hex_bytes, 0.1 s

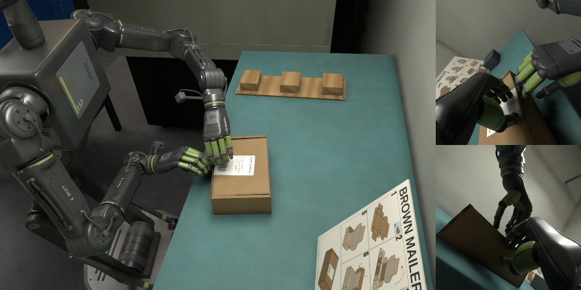R -127 784 708, 84 45 -29, 47 -88 -2, 19, tips 15 30 124, 21 64 126, 4 64 125, -12 64 121, -28 66 109. L -82 746 720, 15 96 -23, 12 22 97, 30, tips 15 -25 124, 21 -70 125, 4 -70 125, -13 -70 122, -27 -73 110. Base. Camera 1690, -8 69 72, 99 11 0

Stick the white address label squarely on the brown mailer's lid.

800800800800800800CC48008008008008008008008008008008008008008008007C97F37C87DD8137F0BA9800800800800800800800800800800800800800800800800800800
